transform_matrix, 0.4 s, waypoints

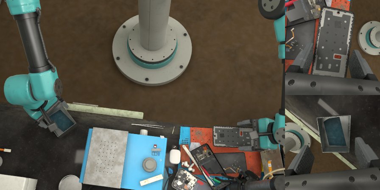R 695 -366 857, 10 18 -98, 72 -70 -6, 87. L 770 288 831, -5 -63 -77, -100 4 3, 74. Camera 969 -54 1838, -33 -1 -94, 0 100 0
right matrix: 0.692 0.716 0.096 0.695 0.695 -0.696 0.181 -0.366 0.196 -0.059 -0.979 0.857; gripper: 0.087
left matrix: -0.009 -0.999 -0.050 0.770 -0.772 0.039 -0.634 0.288 0.635 0.032 -0.771 0.831; gripper: 0.074

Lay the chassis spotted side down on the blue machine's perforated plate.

right matrix: 0.806 0.571 0.158 0.705 0.464 -0.774 0.430 -0.328 0.368 -0.273 -0.889 0.933; gripper: 0.090
left matrix: 0.354 -0.926 -0.129 0.751 -0.544 -0.092 -0.834 0.242 0.761 0.365 -0.536 0.896; gripper: 0.064
